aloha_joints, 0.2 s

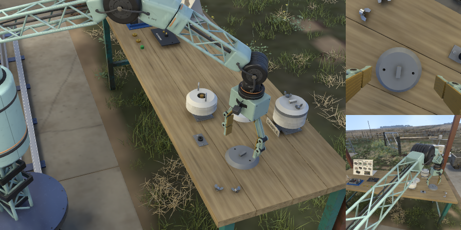R joints 70 67 53 1 61 -50, 390 -972 70, 0 2 -100, 35 94 2, 142. Torso joints 170. Base. Camera -789 -1374 1201, 66 40 -63, 52 -85 1
[1.219, 1.171, 0.933, 0.011, 1.059, -0.867, 0.81, 0.170, 0.000, 0.000, 0.000]

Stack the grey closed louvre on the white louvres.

[1.224, 1.185, 0.933, 0.001, 1.021, -0.871, 0.81, 0.170, 0.000, 0.000, 0.000]
